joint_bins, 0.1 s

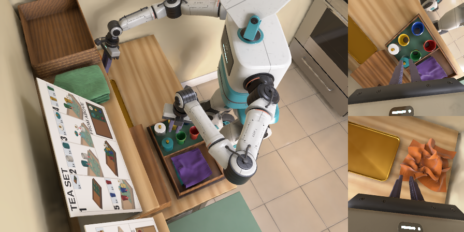R joints 80 21 -92 39 94 -56 -12, 719 -213 33, 35 19 -92, 47 -88 0, 24. L joints 107 64 -101 130 -88 84 146, 375 239 160, 14 -3 -99, -97 17 -14, 20. Torso joints 294. Base. Camera 437 776 1230, -6 -49 -87, -100 7 3

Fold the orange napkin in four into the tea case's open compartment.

126 124 130 120 130 127 122 47 128 128 128 128 128 128 128 40 128 128 128 128
